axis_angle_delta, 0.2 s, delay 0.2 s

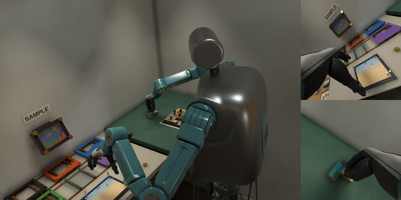R 568 -379 903, 0 0 -100, 87 -50 0, 8, tips 15 34 125, 24 57 126, 6 56 125. L 441 324 1008, 0 0 -100, -100 0 0, 96, tips 15 12 123, 21 -106 124, 4 -106 125. Base. Camera -232 1079 1787, 43 -79 -44, -90 -43 -11

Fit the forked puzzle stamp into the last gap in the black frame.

right position: 0.0 0.0 0.7; gripper: 0.0; thumb: 0.0 0.4 -0.1; index: 0.0 -0.2 0.0; middle: 0.0 0.0 0.0
base: 0.0 0.0 0.0
